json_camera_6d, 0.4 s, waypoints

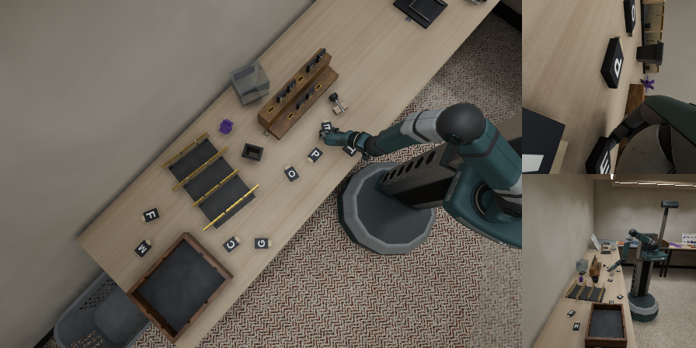R 277 -180 1265, -14 -55 82, -98 19 -4, 21, tips 14 21 124, 15 71 125, 6 44 72. Base. Camera 1221, 0 -19 -98
{"arm": {"position": [0.277, -0.180, 1.265], "rotation": [0.133, 0.814, 0.565, -0.982, 0.186, -0.037], "gripper": 0.021, "thumb": [0.014, 0.021, 0.124], "index": [0.015, 0.071, 0.125], "middle": [0.006, 0.044, 0.072]}, "base": [0.000, 0.000, 0.000]}

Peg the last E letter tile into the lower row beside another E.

{"arm": {"position": [0.277, -0.184, 1.245], "rotation": [0.098, 0.823, 0.560, -0.984, 0.163, -0.066], "gripper": 0.006, "thumb": [0.015, 0.029, 0.123], "index": [0.016, 0.062, 0.124], "middle": [0.007, 0.044, 0.067]}, "base": [0.000, 0.000, 0.000]}
